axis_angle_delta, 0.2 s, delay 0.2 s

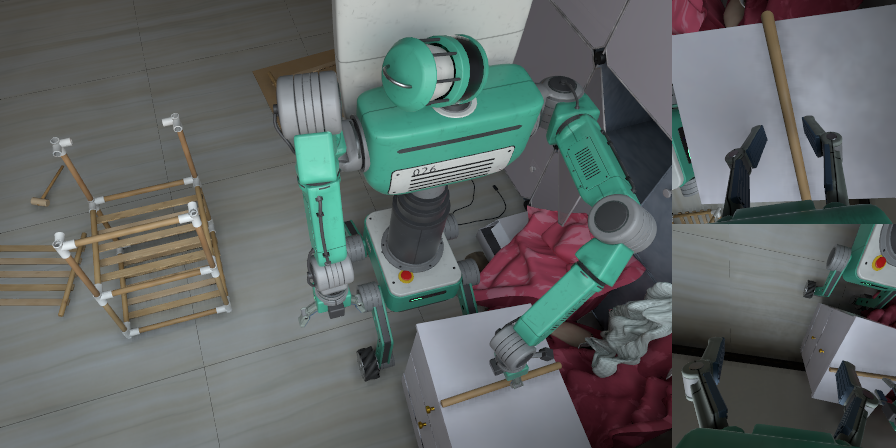R 323 -346 276, 0 0 -100, 0 100 0, 116. L 499 62 80, -1 24 -97, 100 4 0, 46. Base. Camera 837 -476 1449, -53 14 -83, 26 97 0

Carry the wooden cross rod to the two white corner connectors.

right position: 0.0 0.0 0.0; rotation: -0.97 -0.23 -0.02 0.1
left position: 0.4 0.4 -4.7; rotation: -0.86 -0.30 -0.42 0.1
